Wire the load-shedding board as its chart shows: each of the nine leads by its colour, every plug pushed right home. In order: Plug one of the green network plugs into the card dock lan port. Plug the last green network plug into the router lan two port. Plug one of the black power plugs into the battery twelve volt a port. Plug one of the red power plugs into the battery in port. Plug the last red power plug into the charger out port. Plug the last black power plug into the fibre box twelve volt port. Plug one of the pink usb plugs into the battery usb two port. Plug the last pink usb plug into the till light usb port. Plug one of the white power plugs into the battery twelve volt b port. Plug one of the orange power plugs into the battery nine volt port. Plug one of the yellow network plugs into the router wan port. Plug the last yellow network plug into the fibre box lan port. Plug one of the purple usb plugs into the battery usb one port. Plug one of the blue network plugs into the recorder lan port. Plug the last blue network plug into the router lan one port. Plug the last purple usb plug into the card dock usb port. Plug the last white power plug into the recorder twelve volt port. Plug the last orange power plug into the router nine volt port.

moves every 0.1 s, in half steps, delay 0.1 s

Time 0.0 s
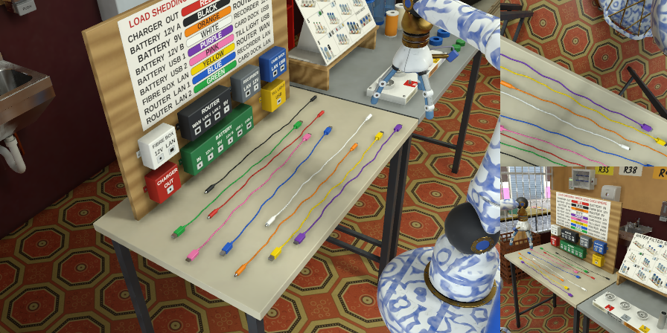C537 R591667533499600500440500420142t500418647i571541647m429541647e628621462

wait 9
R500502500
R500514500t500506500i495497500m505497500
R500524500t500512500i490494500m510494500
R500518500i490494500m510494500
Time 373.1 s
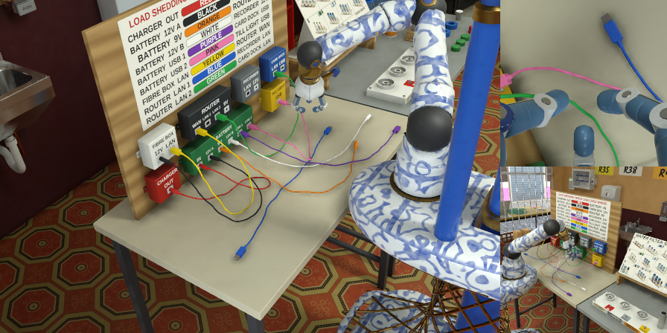C537 R536710605504590543488543410028t500478647i519510646m481511647e611631584

R537546534478540503500
R528542526485530503500
R520538520489522504500e515532514
R515534517492518504500e510530513
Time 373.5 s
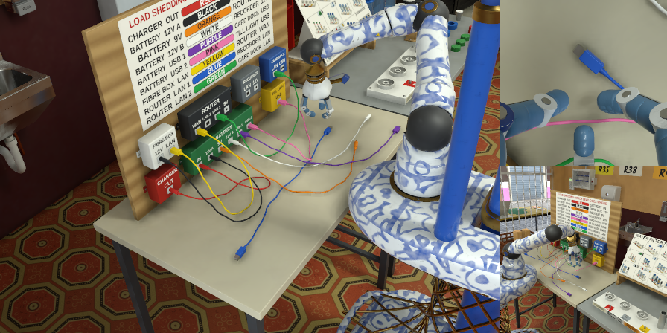C537 R544720611511596526462529412028t500478647i519510646m481511647e615638588

R512530514493516502500
R507522510495510504500
R505512506498506503500
R503504502
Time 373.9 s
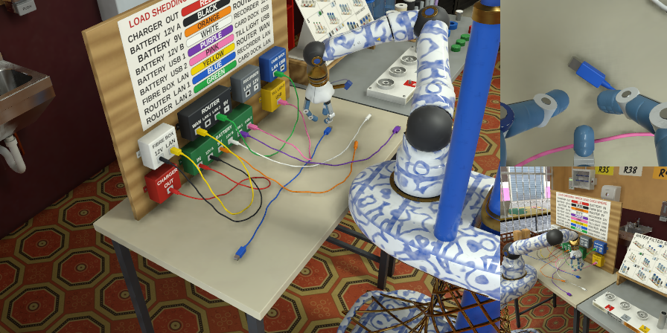C537 R546726614511597520453523415028t500478647i519510646m481511647e617643590

hold
hold
R500500500
R501502498t500501500m501499500
R501504498t500508497i491495496m510494495
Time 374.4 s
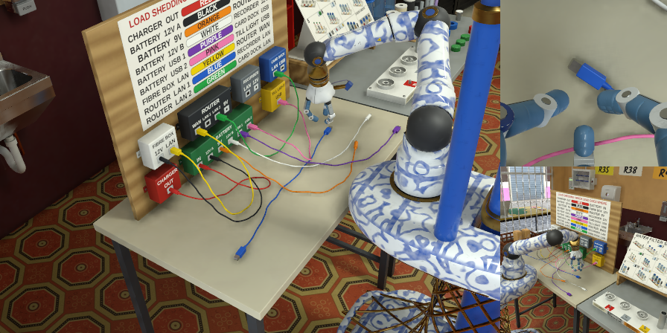C537 R547727614511597520452523415028t500478647i519510646m481511647e617643590

R503506500t500502500i499500501m501499500
R504508498t500506498i493496497m508495497
R504508498t500514493i483490490m517490490
R504508498t500502499i497499499m502499499
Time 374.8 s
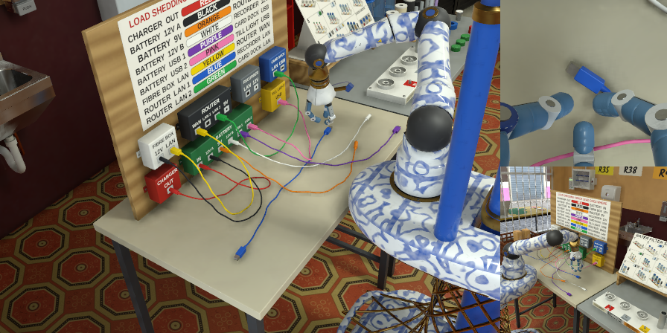C537 R547728614511597520452523415016t500483645i514508645m487508645e617644590

R505510496500502500500t500495503i506503504m494504504
R505510496
R504508498m493504504
R503508500m497501501
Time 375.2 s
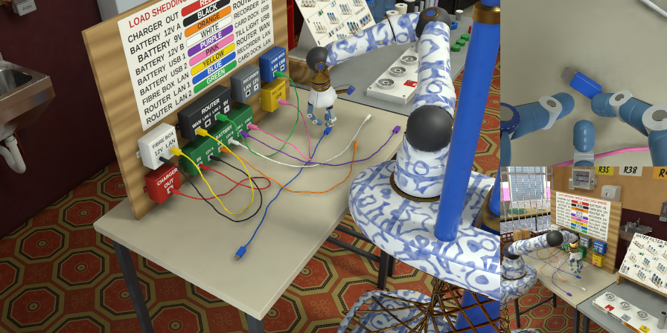C537 R548730613511597520451523416019t500482647i515508646m485509646e618644590

R504510498i501501500
R504510498
R504508498
R504508498498502499500
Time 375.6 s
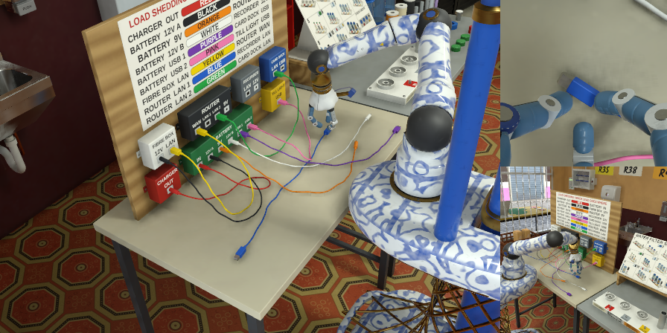C537 R549733613511597520451523416022t500481647i516509647m484509647e618645591

R504508498e502510504
R503510500
R500510500
R500508500
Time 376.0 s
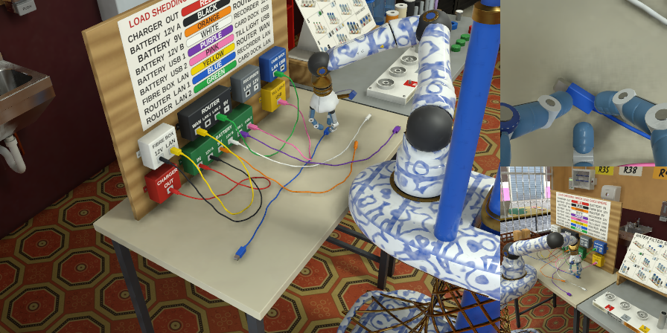C537 R550735613512597519451523416022t500481647i517509647m484509647e619646591

R500506500
R500506500
R499506502
R499504502
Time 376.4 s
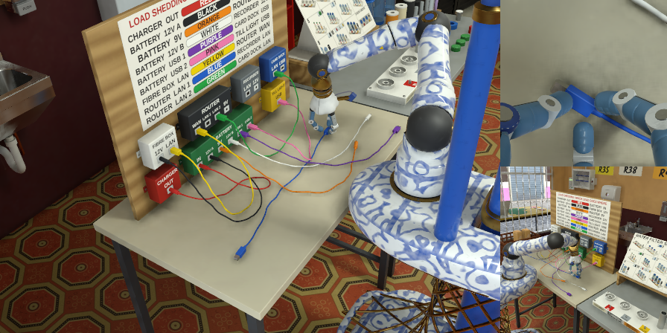C537 R550736613512597519451523416022t500481647i517509647m484509647e618647592

R500504500
R500504500
R497504500
R497504500
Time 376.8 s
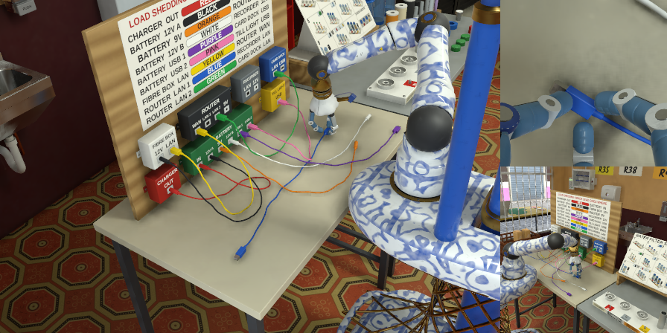C537 R550737613512597519451523416022t500481647i517509647m484509647e618648592

R500500500
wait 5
R502500501t500500499
R504500505
R505502506503500500500
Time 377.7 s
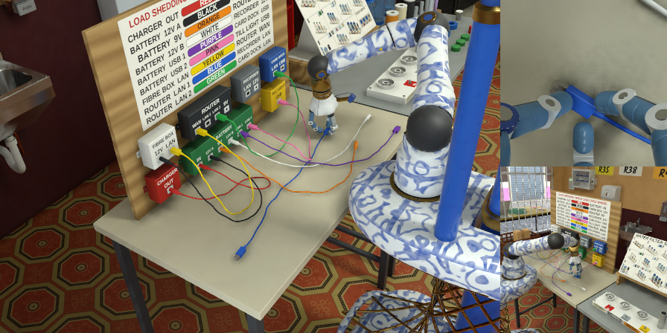C537 R549737613512597519451523416022t500481647i517509647m484509647e618648592

R504506505504500498500
R502506504504500498500t500500501
R502504504505500496500
R502504504505500496500
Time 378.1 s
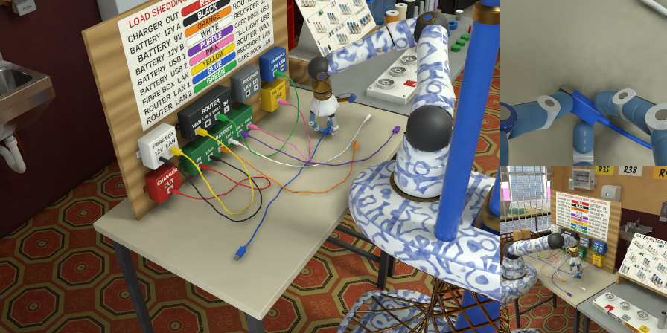C537 R550738614513597522451525417022t500481646i517509647m484509647e618648592

R502506504504500498500
hold
hold
Rt500498501
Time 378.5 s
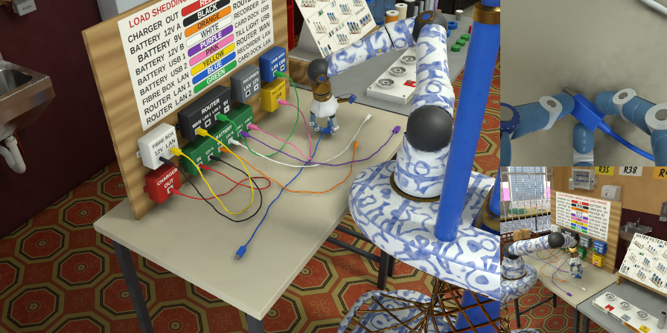C537 R551738615515596525452529417021t500483646i517509647m484509647e616647592

Rt500497501
Rt500501501i497499500m503499500
R502504501t500504501i496498500m505497500
R502504504i496498500
R500504503501500498500t500504501m505497500
R500506500505500496500t500505500i500500499m501500499
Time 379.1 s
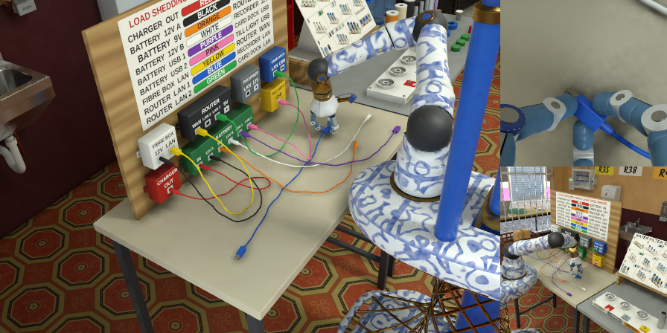C537 R551738616515596525452529418015t500486647i515509647m486508648e617647592

R498506499510500493500t500505500
R500506497514500491500t500506499
R498506496514500491500t500502499i496498499m505497498
R498504496514500491500t500506496i491495496m510494495
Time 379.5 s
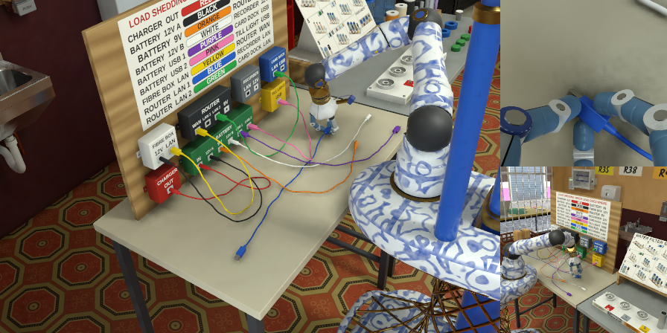C537 R551738616520592534454539421014t500489647i515509647m486508647e612645592

R500498497t500506496i490494495m512493494
R500488500t500507496i489494495m512493494e498498499
R500480500t500506497i488495494m513494493e505494496
R500478500i487494494m514494493e505488494
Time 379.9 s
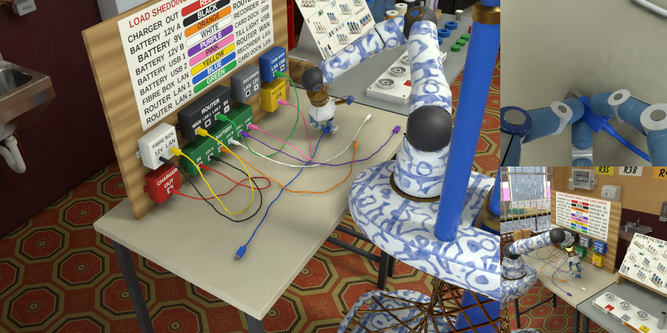C537 R551736616523589538455545423009t500491645i514506646m487505646e609643592

R500484500t500507496i487494493m515494492e504492495
Rt500508496i486494493
hold
hold
R499486494501496498500t500509495i484493491m517493490
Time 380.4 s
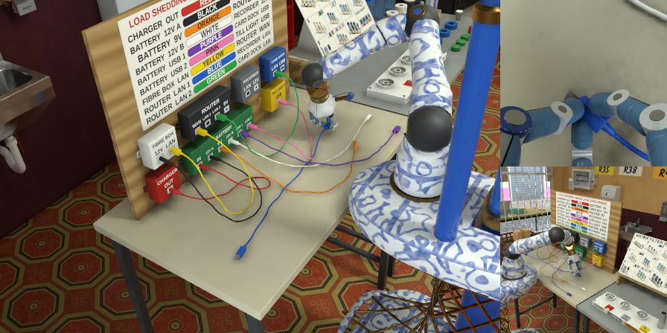C537 R551734616523590538455545423008t500492645i514506646m488505646e610642591

R500470490501488498500t500510494i483492490m518492489
R496446482503478500500i482492490m519492489
R492428474506468499500e526454469
R484422465507460498500e528454466
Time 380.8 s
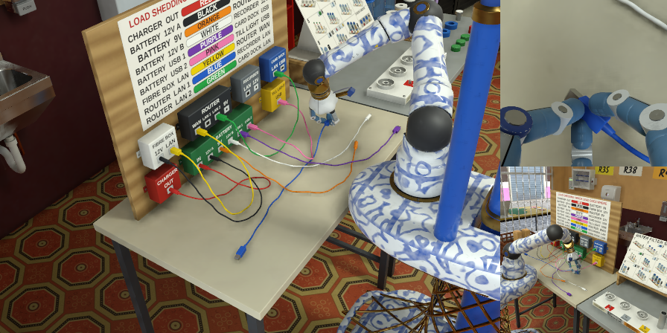C537 R550727613520589541462546419008t500492645i513506646m488505646e612637587

R478428463507454498500e525458464
R472438461508452499500e523464467
R468452463510454500500e517476475
R462462464510456500500e512486484
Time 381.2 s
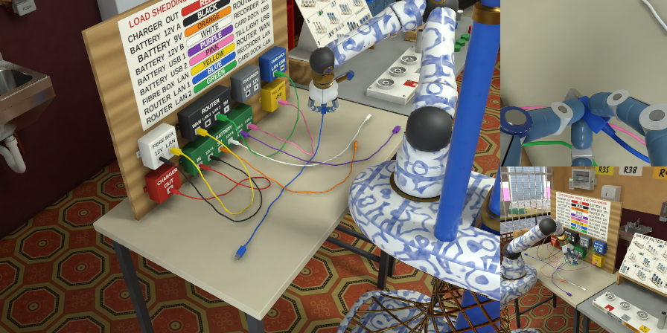C537 R545711605505586551491551415008t500492645i513506646m488505646e618627580

R458468466509456502500
R458472470509454502500
R458476470510454503500
R452478474509452504500
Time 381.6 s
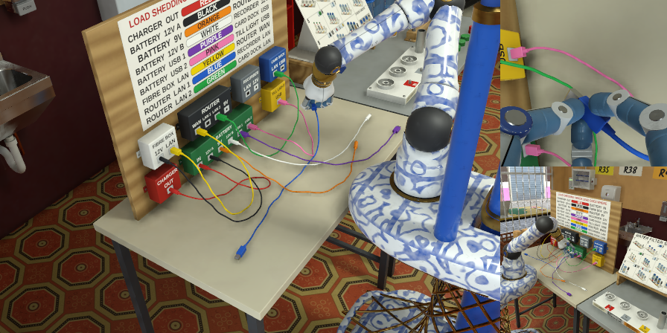C537 R536704598486582556520557420008t500492645i513506646m488505646e620625577

R447478480508450506500
R440480489508452506500e513526520
R433482499508454506500
R422484513505462506500
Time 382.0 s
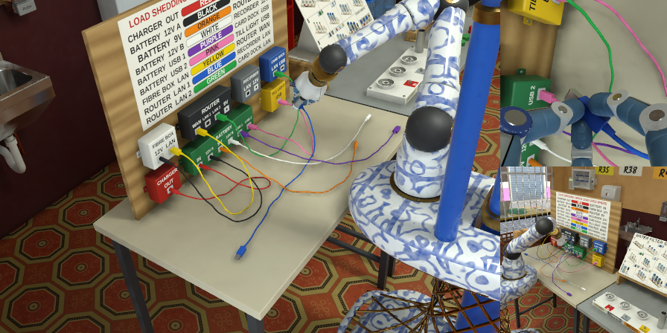C537 R524699593464578552545563437008t500492645i513506646m488505646e622627579

R419486524504468505500
R428492528503478502500
R441494528502484501500t500511494i482494490e465522523
R456496524502490501500
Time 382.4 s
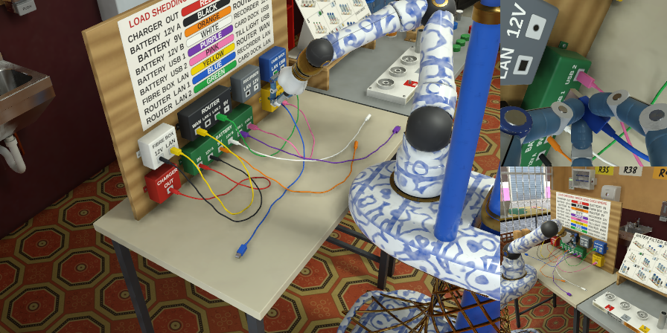C537 R506696597451575544557566451008t500492645i513506646m488505646e616632584

R467498520502494501500
R476498515
R486498509500498500500
R494498505
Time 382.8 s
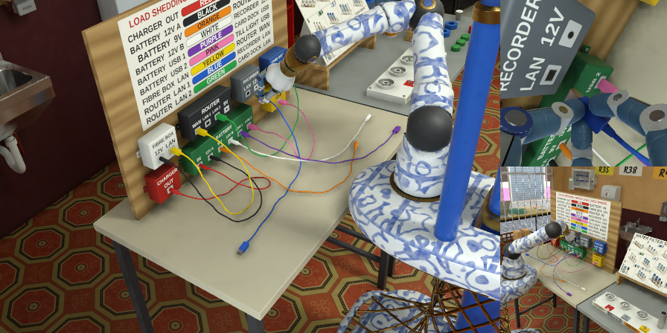C537 R498696601449575542560566455008t500492645i513506646m488505646e610634586

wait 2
R500500500
hold
R499500502
R494502505502498501500
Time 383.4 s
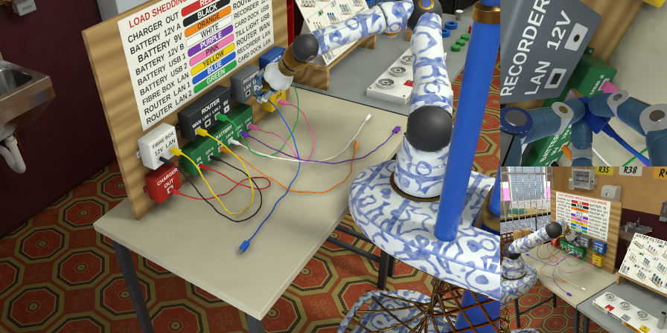C537 R497695602448575541560566456008t500492645i513506646m488505646e609635587

R486504509
R483506512502496501500
R483504512
R486502509
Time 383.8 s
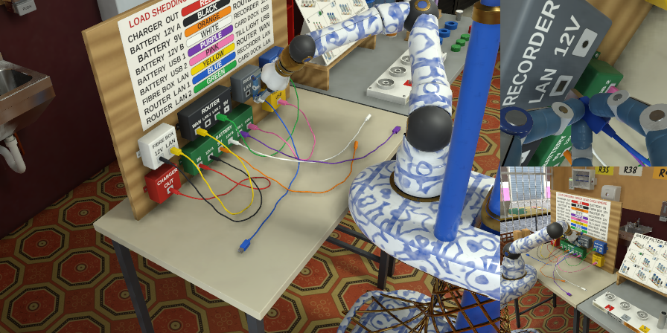C537 R494697604447574541561567458008t500492645i513506646m488505646e608636588

R490500507t500510494m520493489
R491500506
R492498507
R495498504
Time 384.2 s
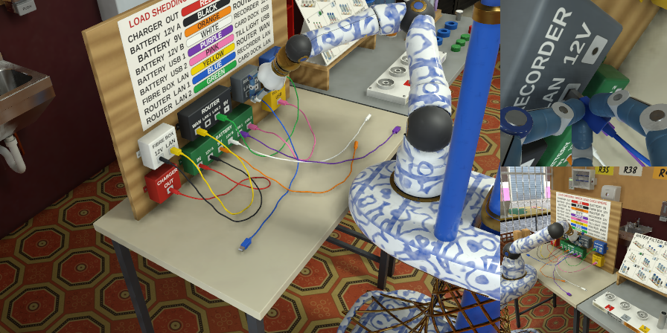C537 R492697605447574541561567458008t500493645i513507646m488506646e605637588

hold
hold
R499498502506500509500e511512506
R499496502511500516500
